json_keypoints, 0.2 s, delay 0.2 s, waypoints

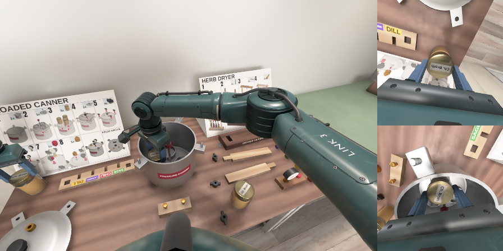R 472 91 130, 0 0 -100, 70 71 0, 60. L 434 564 93, 0 0 -100, -34 94 0, 61. Base. Camera 113 -5 572, 75 -4 -65, -6 -100 0
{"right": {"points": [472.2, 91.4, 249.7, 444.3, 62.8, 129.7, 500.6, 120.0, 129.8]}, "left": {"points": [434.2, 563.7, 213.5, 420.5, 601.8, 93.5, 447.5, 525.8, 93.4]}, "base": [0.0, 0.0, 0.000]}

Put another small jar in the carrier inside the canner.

{"right": {"points": [470.3, 91.5, 233.7, 445.8, 66.4, 113.7, 495.1, 116.6, 113.8]}, "left": {"points": [434.2, 563.9, 211.3, 421.7, 597.7, 91.5, 445.3, 530.9, 91.1]}}
